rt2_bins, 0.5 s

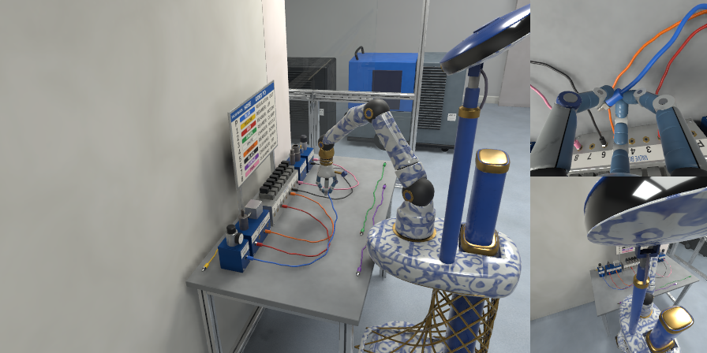R 468 -256 937, 0 -1 -100, 69 72 -1, 9, tips 0 -16 146, 8 10 144, -4 8 142. Base. Camera 26 1469 1928, 36 -82 -45, -93 -37 -7

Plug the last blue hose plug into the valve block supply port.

0 176 169 127 126 127 198 243 128 128 128 128 128 128 128 128 128 128 128 128
